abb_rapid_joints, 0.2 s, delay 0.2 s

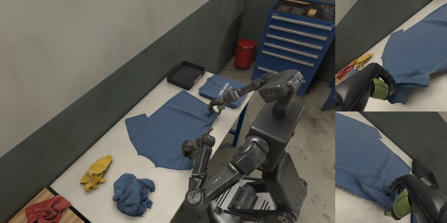R joints 50 57 -71 128 30 -76 69, 425 -195 79, 0 0 -100, 100 3 0, 46, tips 15 16 124, 21 78 125, 4 77 125, -12 78 122, -28 80 109. L joints 34 57 -49 143 29 -97 74, 369 216 123, 0 0 -100, -98 -18 0, 0, tips 15 -42 123, 21 -55 125, 4 -54 125, -12 -51 122, -28 -53 110. Torso joints 437. Base. Camera -40 863 1294, 45 -52 -73, -80 -60 -6
T_ROB_R: MoveAbsJ [50.3,57.3,-71.0,128.0,30.1,-75.8,69.2], vmax, fine, tool0;
T_ROB_R: g_MoveTo 46.4;
T_ROB_R: Set_thumb [14.7,16.1,124.0];
T_ROB_R: Set_index [21.4,77.7,125.4];
T_ROB_R: Set_middle [3.6,77.3,125.3];
T_ROB_R: Set_ring [-12.5,77.8,122.0];
T_ROB_R: Set_little [-27.9,80.1,109.5];
T_ROB_L: MoveAbsJ [34.3,56.9,-49.0,142.6,28.9,-97.4,74.4], vmax, fine, tool0;
T_ROB_L: g_MoveTo 0.0;
T_ROB_L: Set_thumb [15.0,-42.1,122.7];
T_ROB_L: Set_index [20.6,-55.4,125.1];
T_ROB_L: Set_middle [4.0,-54.4,124.6];
T_ROB_L: Set_ring [-12.3,-50.5,121.7];
T_ROB_L: Set_little [-27.7,-52.6,109.5];
Set_torso [437.1];
Set_base [0.0,0.0,0.0];

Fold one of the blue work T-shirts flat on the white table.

T_ROB_R: MoveAbsJ [53.7,60.0,-67.5,130.6,36.4,-79.0,68.0], vmax, fine, tool0;
T_ROB_R: g_MoveTo 46.3;
T_ROB_R: Set_thumb [14.8,15.9,124.0];
T_ROB_R: Set_index [21.3,77.7,125.4];
T_ROB_R: Set_middle [3.7,77.4,125.2];
T_ROB_R: Set_ring [-12.4,77.9,122.0];
T_ROB_R: Set_little [-27.9,80.3,109.5];
T_ROB_L: Set_thumb [16.2,-47.7,120.8];
T_ROB_L: Set_index [20.2,-50.2,123.3];
T_ROB_L: Set_middle [4.1,-52.9,123.9];
T_ROB_L: Set_ring [-12.3,-51.2,121.7];
T_ROB_L: Set_little [-27.5,-53.3,109.5];
Set_base [-0.1,0.1,0.0];
